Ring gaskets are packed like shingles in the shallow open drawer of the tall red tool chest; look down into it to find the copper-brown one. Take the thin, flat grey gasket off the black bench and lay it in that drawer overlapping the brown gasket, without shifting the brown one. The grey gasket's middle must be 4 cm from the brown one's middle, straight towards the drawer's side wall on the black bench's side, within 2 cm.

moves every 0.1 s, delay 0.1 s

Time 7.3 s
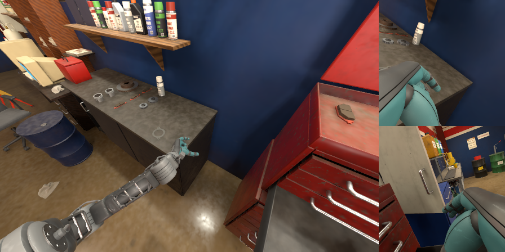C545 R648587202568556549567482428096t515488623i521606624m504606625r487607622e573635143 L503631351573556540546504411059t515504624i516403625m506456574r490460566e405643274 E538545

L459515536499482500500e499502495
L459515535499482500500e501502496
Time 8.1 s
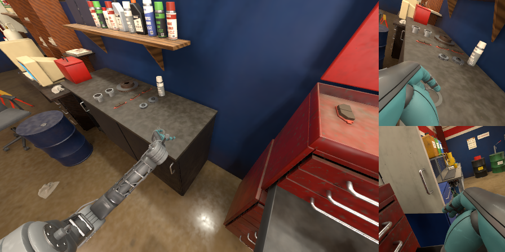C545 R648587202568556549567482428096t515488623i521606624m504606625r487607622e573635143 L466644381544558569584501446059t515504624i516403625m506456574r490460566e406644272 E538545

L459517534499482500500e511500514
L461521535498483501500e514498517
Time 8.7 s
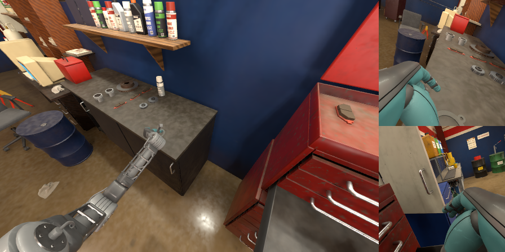C545 R648587202568556548567482428096t515488623i521606624m504606625r487607622e573635143 L443659404518562576597500477059t515504624i516403625m506456574r490460566e414643282 E538545

L501530519497498500500e514496515
L504524514497500501500
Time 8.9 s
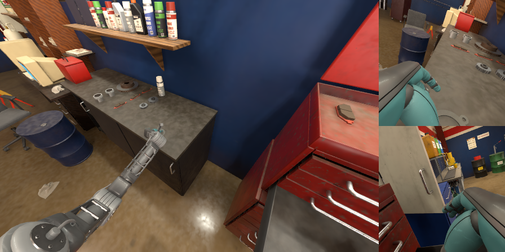C545 R648587202568556548567482428096t515488623i521606624m504606625r487607622e573635143 L442665409516564576598500480059t515504624i516403625m506456574r490460566e417642286 E538545

L502516510
L501508505
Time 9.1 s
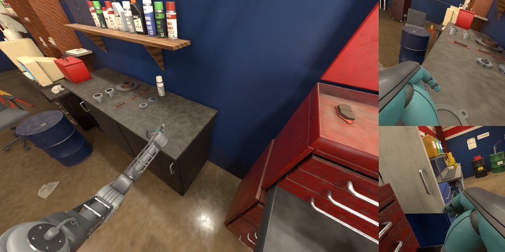C545 R648587202568556548567482428096t515488623i521606624m504606625r487607622e573635143 L443670411515565574598500480059t515504624i516403625m506456574r490460566e420641289 E538545

hold
hold
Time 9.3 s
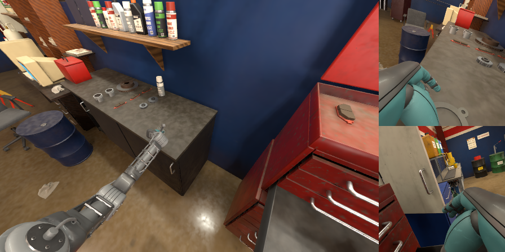C545 R648587202568556548567482428096t515488623i521606624m504606625r487607622e574635143 L443671412515565574598500480059t515504624i516403625m506456574r490460566e421640290 E538545

hold
hold
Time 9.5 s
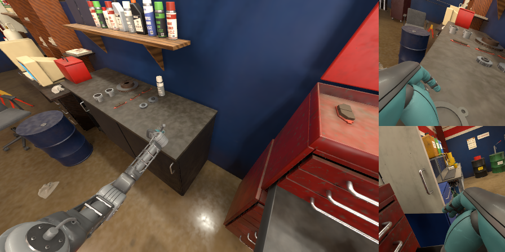C545 R648587202568556548567482428096t515488623i521606624m504606625r487607622e573635143 L443671412515565574598500480059t515504624i516403625m506456574r490460566e421640290 E538545

L501502501
L502504503499501500500
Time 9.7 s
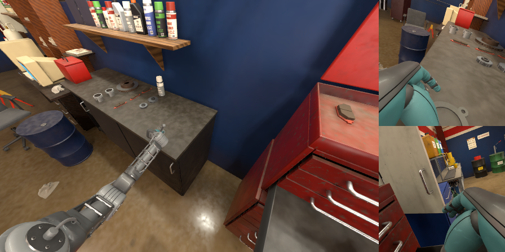C545 R648587202568556549567482428096t515488623i521606624m504606625r487607622e573635143 L443671412515565574598500480059t515504624i516403625m506456574r490460566e421640290 E538545

L503504504499502500500
L502503503
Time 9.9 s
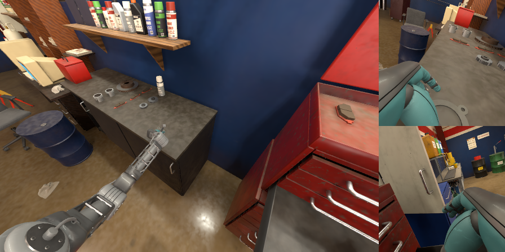C545 R648587202568556548567482428096t515488623i521606624m504606625r487607622e573635143 L443672413516566573598500479059t515504624i516403625m506456574r490460566e421640290 E538545

L502504502500501500500
L502506502500501500500
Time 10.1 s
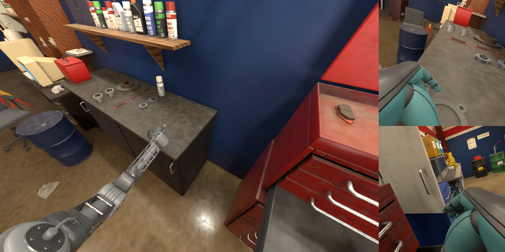C545 R648587202568556548567482428096t515488623i521606624m504606625r487607622e573635143 L444673413517566573598500478059t515504624i516403625m506456574r490460566e422640291 E538545

L502506502500501500500
L501505502500501500500
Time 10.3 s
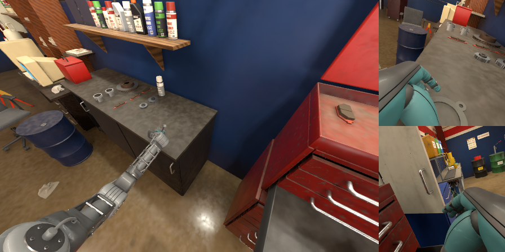C545 R648587202568556548567482428096t515488623i521606624m504606625r487607622e573635143 L444674414517566573597500477059t515504624i516403625m506456574r490460566e422640291 E538545

L501505502
L501506501
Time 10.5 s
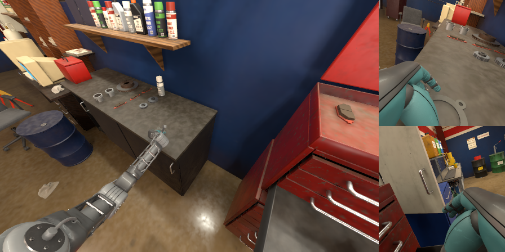C545 R648587202568556548567482428096t515488623i521606624m504606625r487607622e573635143 L445675414518566573597500476059t515504624i516403625m506456574r490460566e422640291 E538545

L501506500
L500505500
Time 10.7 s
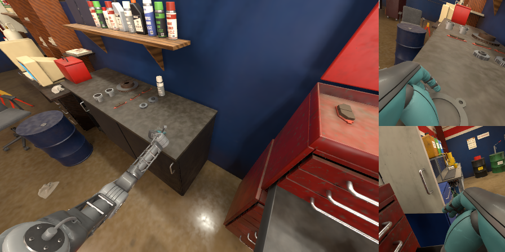C545 R648587202568556548567482428096t515488623i521606624m504606625r487607622e573635143 L445677414518566573597500476059t515504624i516403625m506456574r490460566e423640291 E538545

L499505500
L500505500
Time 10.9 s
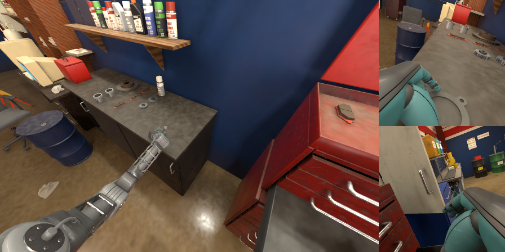C545 R648587202568556548567482428096t515488623i521606624m504606625r487607622e573635143 L445678414518566573597500476059t515504624i516403625m506456574r490460566e423640291 E538545

L500506500
L500506500
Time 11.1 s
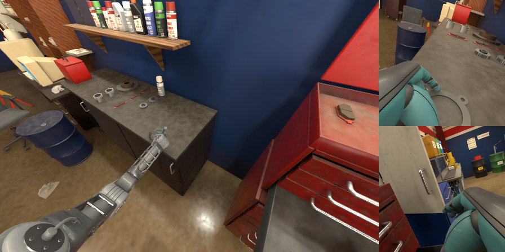C545 R648587202568556548567482428096t515488623i521606624m504606625r487607622e573635143 L445679414518566573597500476059t516504624i516402625m506456574r490460566e423640291 E538545

L500500499i499501501
L500499499t498499501
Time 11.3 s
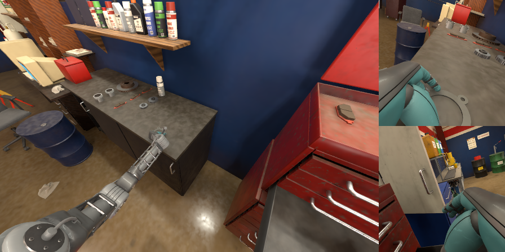C545 R648587202568556549567482428096t515488623i521606624m504606625r487607622e574635143 L445679415518566573597500476060t517504624i516402625m506456574r490460566e424640291 E538545

Li498501501
Lt499500500
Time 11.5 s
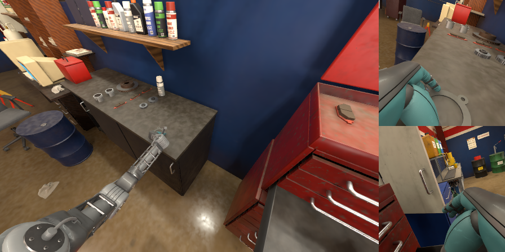C545 R648587202568556548567482428096t515488623i521606624m504606625r487607622e573635143 L445679414518566573597500476060t515504625i516402626m506456574r490460566e423640291 E538545

hold
Li499501500
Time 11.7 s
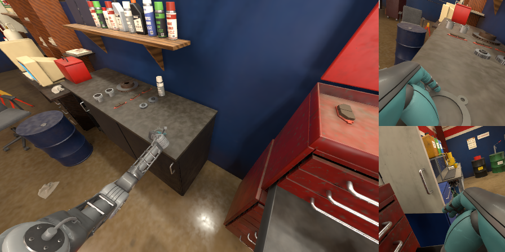C545 R648587202568556549567482428096t515488623i521606624m504606625r487607622e573635143 L445678414518566573597500476059t515504625i515402626m506456574r490460566e423640291 E538545

Lt500495500i500503500
hold
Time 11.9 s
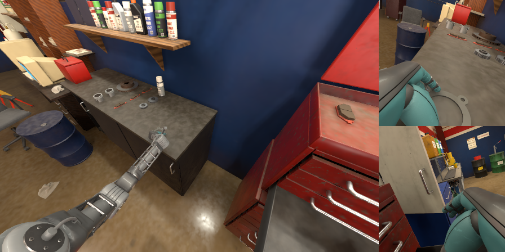C545 R648587202568556549567482428096t515488623i521606624m504606625r487607622e573635143 L445679414518566573597500476059t515504624i515402626m506456574r490460566e423640291 E538545

Lt500495500i500503500
Lt500495500i500503500
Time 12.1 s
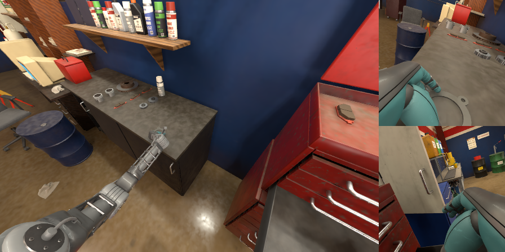C545 R648587202568556549567482428096t515488623i521606624m504606625r487607622e573635143 L445679414518566573597500476055t515500624i515404626m506456574r490460566e423640291 E538545

Li500504500
Lt499501500
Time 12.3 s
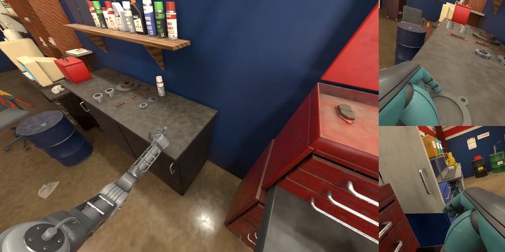C545 R648587202568556549567482428096t515488623i521606624m504606625r487607622e573635143 L445679414518566573597500476052t516498624i516405626m506456574r490460566e423640291 E538545

Li499504500
Li499504500
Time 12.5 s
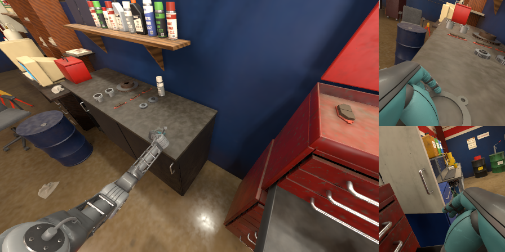C545 R648587202568556549567482428096t515488623i521606624m504606625r487607622e573635143 L445679414518566573597500476052t516498624i516407626m506456574r490460566e423640291 E538545

Li499504500
Li500504500
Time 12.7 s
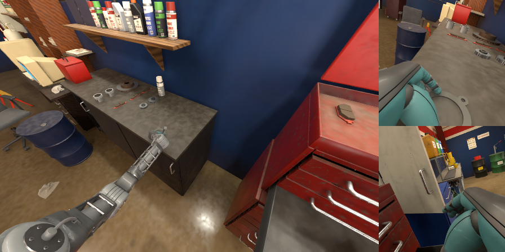C545 R648587202568556549567482428096t515488623i521606624m504606625r487607622e573635143 L445679414518566573597500476052t515500624i515408626m506456574r490460566e423640291 E538545

Li500505500
Lt500491501i500508501
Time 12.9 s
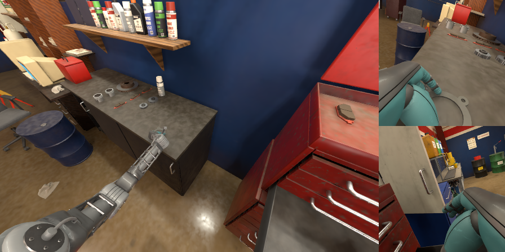C545 R648587202568556549567482428096t515488623i521606624m504606625r487607622e573635143 L445679414518566573597500476052t515500624i515410625m506456574r490460566e423640291 E538545

Lt501477500i501521500m500500497r500500497
Lt501464497i502533496
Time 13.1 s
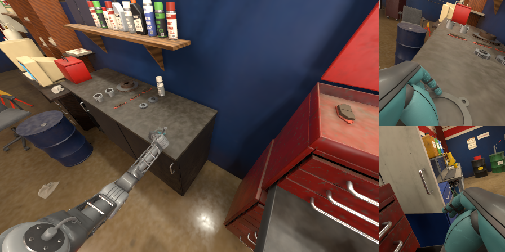C545 R648587202568556549567482428096t515488623i521606624m504606625r487607622e573635143 L445678414518566573597500476047t516497625i516413626m506456574r490460566e423640291 E538545

Lt501465496i502533495m500500497r500500497
Lm500500497r500500497
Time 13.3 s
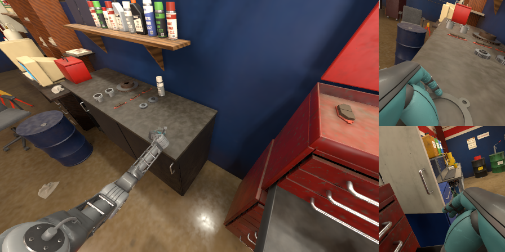C545 R648587202568556549567482428096t515488623i521606624m504606625r487607622e573635143 L445678414518566573597500476046t516496625i516413626m506456571r490460563e423640291 E538545

Lm500500497r500500497
Lm500500497r500500497
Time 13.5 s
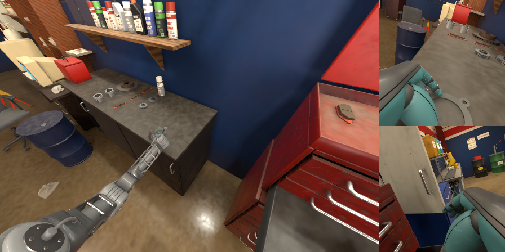C545 R648587202568556549567482428096t515488623i521606624m504606625r487607622e573635143 L445678414518566573597500476046t516496625i516413626m506456570r490460562e423640291 E538545

Lm500500497r500500497
hold
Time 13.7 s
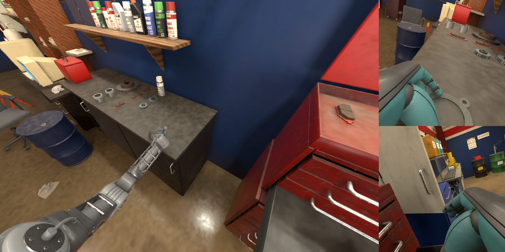C545 R648587202568556549567482428096t515488623i521606624m504606625r487607622e573635143 L445678414518566573597500476046t516496625i516413626m506456568r490460560e423640291 E538545

Lm500500497r500499498
L500500500
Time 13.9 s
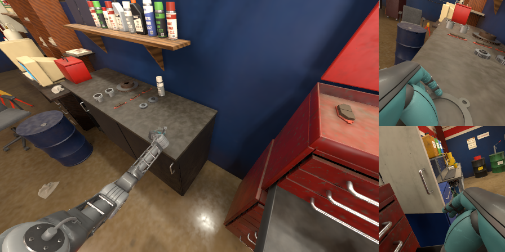C545 R648587202568556549567482428096t515488623i521606624m504606625r487607622e573635143 L445678414518566573597500476046t516496625i516413626m506456566r490460558e423640291 E538545

L500495499
L500489499m500499498r500499499
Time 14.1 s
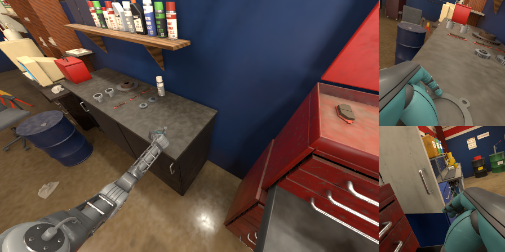C545 R648587202568556549567482428096t515488623i521606624m504606625r487607622e573635143 L445678414518566573597500476046t516496625i516413626m506456565r490459557e423640291 E538545

L500482500
L502478499500501500500
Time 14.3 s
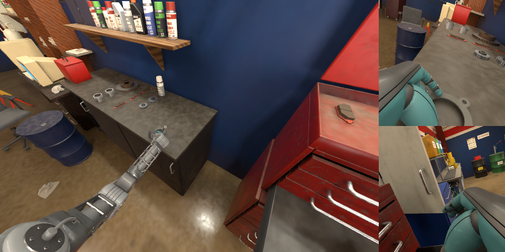C545 R648587202568556548567482428096t515488623i521606624m504606625r487607622e573635143 L445676414518566573597500476046t516496625i516413626m506456563r490458557e423640291 E538545

L507476492500503500500r499499499
L513478482500505500500
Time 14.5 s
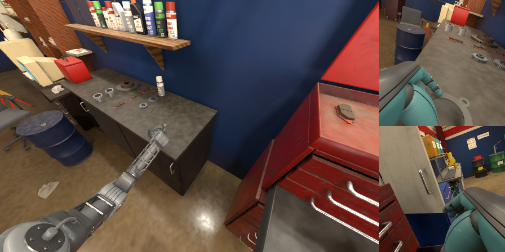C545 R648587202568556549567482428096t515488623i521606624m504606625r487607622e574635143 L445670414519566573597500475047t516496625i516413626m506455563r490458557e422640291 E538545

L520481473501507500500e486507482
L526485466501509499500e485508478
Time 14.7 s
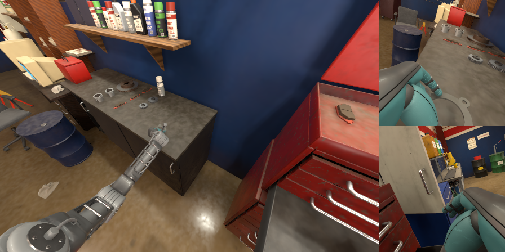C545 R648587202568556549567482428096t515488623i521606624m504606625r487607622e574635143 L449666409522566572596500471047t516496625i516413626m506455563r489457556e420641288 E538545

L529490462501511499500e485509475
L531493459501512499500e487508474
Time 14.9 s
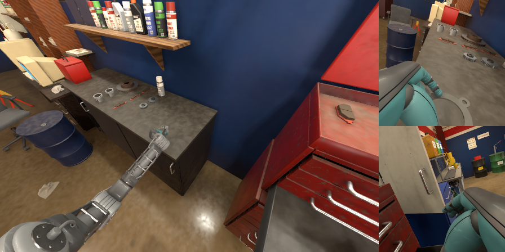C545 R648587202568556549567482428096t515488623i521606624m504606625r487607622e574635143 L455663401527565571594499465047t516496625i516413626m506455563r489457556e417643284 E538545

L532494458500513499500e487506475
L532493459500513499500e488505477
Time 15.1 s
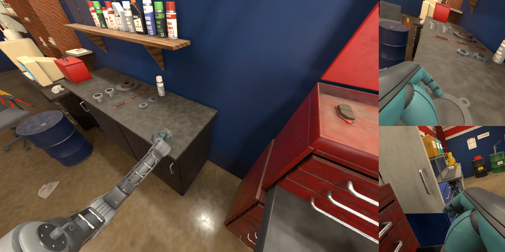C545 R648587202568556549567482428096t515488623i521606624m504606625r487607622e574635143 L461661392534564569590499457047t516496625i516413626m506455563r489457556e414645278 E538545

L532494459501512499500e489504478
L532494459501512499500e490503479
